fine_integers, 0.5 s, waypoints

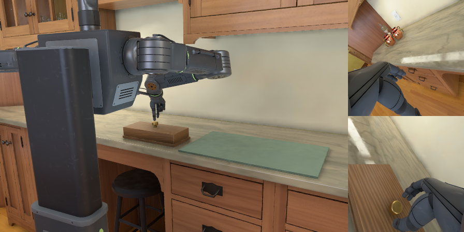R 470 26 108, -2 1 -100, 93 36 -1, 46, tips 12 11 104, 20 68 105, 5 71 106, -8 34 55, -18 33 50. L 269 541 200, 0 0 -100, -71 -70 0, 81, tips 13 10 103, 18 -89 104, 3 -90 105, -11 -90 102, -24 -88 86. Base. Camera -660 -617 403, 88 42 -22, 43 -90 -3
46979,2574,10815,-17645,-25771,59,4600,1245,1058,10447,2010,6761,10525,529,7074,10570,-829,3362,5548,-1790,3271,4989,26914,54148,20011,28972,-12081,66,8060,1265,1035,10330,1773,-8902,10426,334,-8952,10525,-1053,-9012,10209,-2365,-8786,8575,0,0,0

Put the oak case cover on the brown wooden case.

41495,-4640,17107,-17740,-25910,19,4436,1254,1019,10442,2021,6822,10540,531,6743,10505,-833,3331,5560,-1782,3242,4960,26873,54120,20039,28988,-12089,63,8060,1265,1035,10330,1773,-8902,10426,334,-8952,10525,-1053,-9012,10209,-2365,-8786,8575,-18,-4,0
